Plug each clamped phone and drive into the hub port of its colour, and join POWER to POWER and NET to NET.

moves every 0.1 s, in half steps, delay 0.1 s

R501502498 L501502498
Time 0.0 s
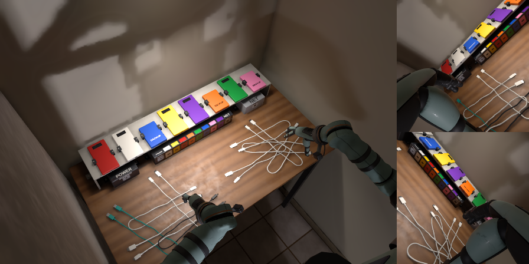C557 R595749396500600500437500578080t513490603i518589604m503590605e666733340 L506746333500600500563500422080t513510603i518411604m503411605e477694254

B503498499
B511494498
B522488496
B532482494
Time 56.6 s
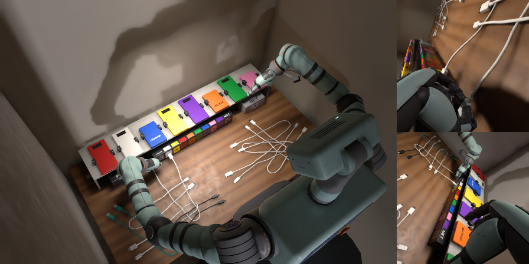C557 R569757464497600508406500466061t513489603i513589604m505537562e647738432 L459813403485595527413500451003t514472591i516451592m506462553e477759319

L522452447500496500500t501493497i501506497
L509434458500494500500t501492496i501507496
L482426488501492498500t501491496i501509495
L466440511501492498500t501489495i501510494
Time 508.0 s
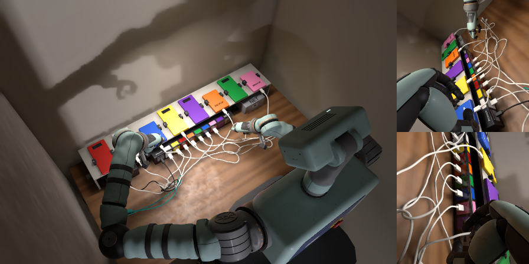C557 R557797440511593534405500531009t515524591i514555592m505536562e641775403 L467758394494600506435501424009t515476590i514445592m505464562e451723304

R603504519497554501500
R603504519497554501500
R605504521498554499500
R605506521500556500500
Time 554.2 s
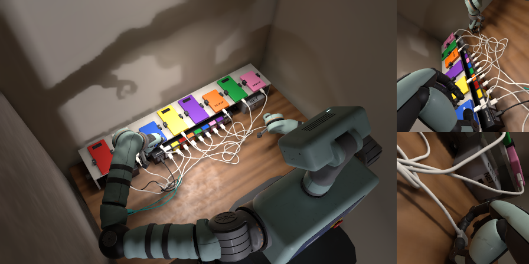C557 R592816461529596505480500598001t514529590i518549592m506537556e653767409 L467757394494600506435501424009t515476590i514445592m505464562e451723304

Rt501503499
Rm500501498
hold
hold
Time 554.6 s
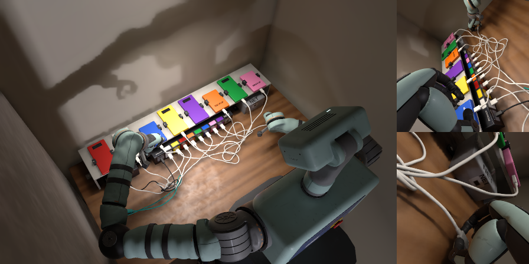C557 R592814461529595505480500598002t515528590i515549591m506537553e654767409 L467757394494600506435501424009t515476590i514445592m505464562e451723304

R494490491500490500500t500506498i501494497
R485476480500476500500
R473462469501460498500e522474517
R461450459501448498500t501506498i501493497e522466527
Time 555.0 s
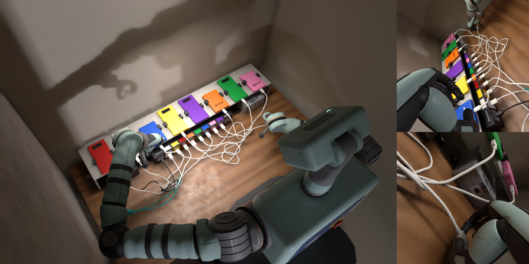C557 R589810458529595509468500595002t515528590i515549591m506537553e655766410 L467757394494600506435501424009t515476590i514445592m505464562e451723304

R449448453500442500500t501507497i502492495
R442452451500438500500t501508497i502491495
R434460448500438500500t501510496i502490494
R427468448500438500500t501511495i502489493
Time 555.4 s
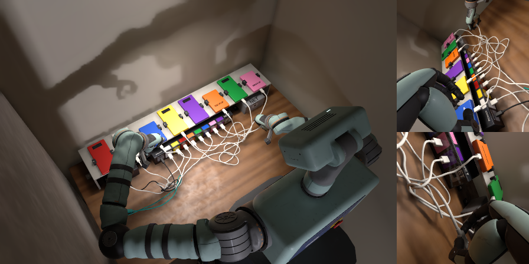C557 R577799448522595522430500571002t515529590i516549592m506537553e658759416 L467757394494600506435501424009t515476590i514445592m505464562e451723304

R418476449499438502500t501512494i502487492
R413484453499440502500t501512495
R412490459497440501500t501511495
R410492465497440501500
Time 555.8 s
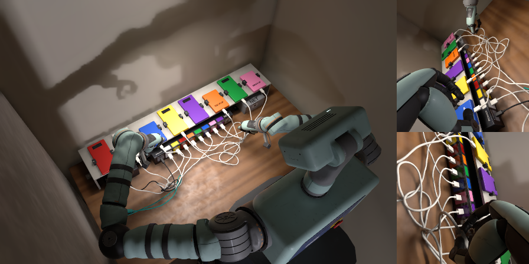C557 R558794438511595530405500532001t515529589i516549592m506537553e651756423 L467757394494600506435500424009t515476590i514445592m505464562e451723304

R408494471499438502500
R408498478499436502500
R407502490499438502500
R406506503499440502500
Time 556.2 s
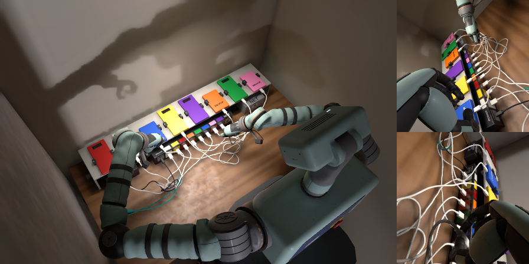C557 R538793433496595531401501486001t514529589i517549592m506537553e636752431 L467757394494600506435500424009t515476590i514445592m505464562e451723304

R412506515499444502500
R423504525499452502500
R444504522499468502500
R467502514501482503500
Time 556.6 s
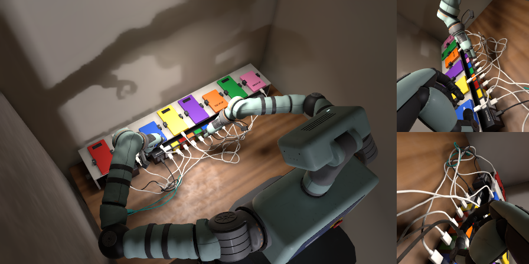C557 R519794437485595526414501449001t514529589i517549592m506537553e618744437 L467758394494600506435500424009t515476590i514445592m505464562e451723304

R487502505502490501500
hold
Rt502509497i501488492
Rt502505499i500492494
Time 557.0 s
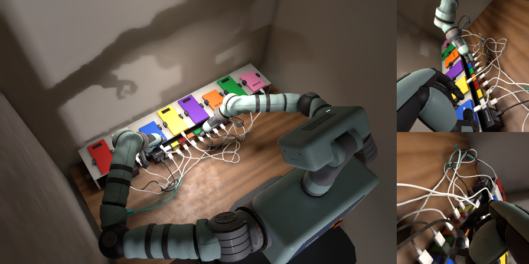C557 R516795438483595525418500443001t514529589i517549592m506537553e613743437 L467757394494600506435501424009t515476590i514445592m505464562e451723303

Rt502503500i500493496
Rt502504499
hold
Ri501494496
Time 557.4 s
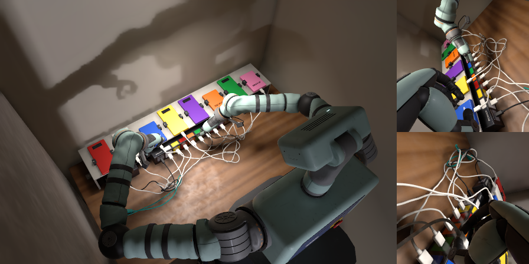C557 R516795438483595526417500444002t515528591i515548592m506537553e613743437 L467757394494600506435501424009t515476590i514445592m505464562e451723303

hold
hold
hold
hold
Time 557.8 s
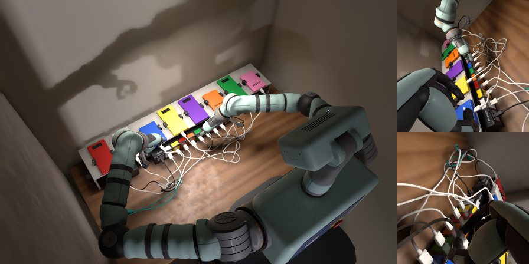C557 R516795438483595526417500444003t516528591i515548591m506537553e613743437 L467757394494600506435501424009t515476590i514445592m505464562e451723304

hold
R504502515501498503500
R507502532504496505500
R506502533504496505500
R501502530504496505500t500506498
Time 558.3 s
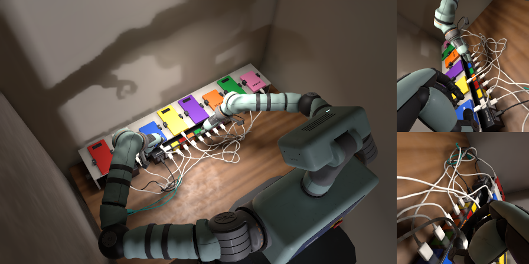C557 R516795441481595526418500442003t516528591i515548591m506537553e614743437 L467757394494600506435501424009t515476590i514445592m505464562e451723304

R498502521
R498500511t500507497
R499500504502500501500t500506497
hold
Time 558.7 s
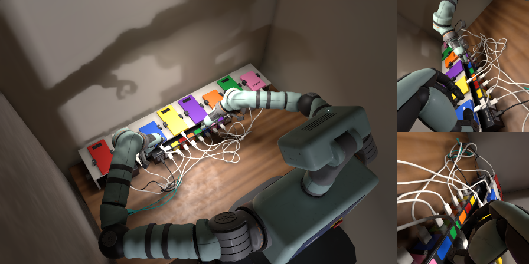C557 R516795447478594527419499441003t515528591i515548591m506537553e613743437 L467757394494600506435501424009t515476590i514445592m505464562e451723304

hold
hold
hold
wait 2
R500498500
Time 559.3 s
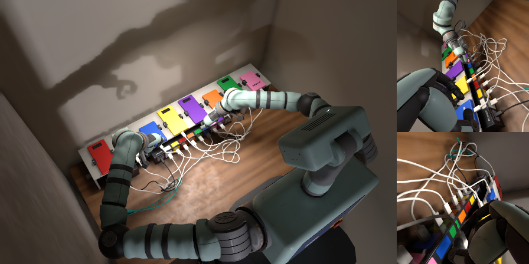C557 R516795447478593528419499441002t515528591i515548591m506537553e613743437 L467757394494600506435501424009t515476590i514445592m505464562e451723304

R497498501
R496500502
R498500503
R498500503
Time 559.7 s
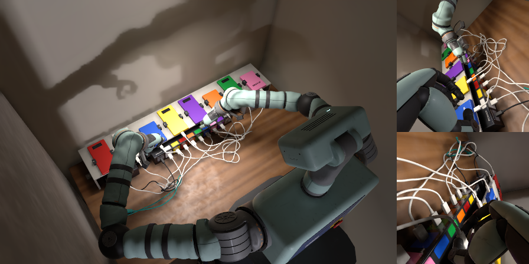C557 R515795447478593528420499441002t515528591i515548591m506537553e613743437 L467757394494600506435501424009t515476590i514445592m505464562e451723304

R498500503
Ri502493496
R501502503t500507497i502492495
Rt500509497i502491495
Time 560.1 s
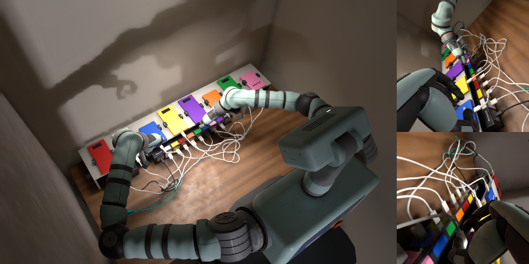C557 R515794448478593528419499441002t516528590i516548591m506537553e612743437 L467757394494600506435501424009t515476590i514445592m505464562e451723304

Rt500510496i501490494
R500502500t500511495i501489493
Rt500512494i501488492
hold
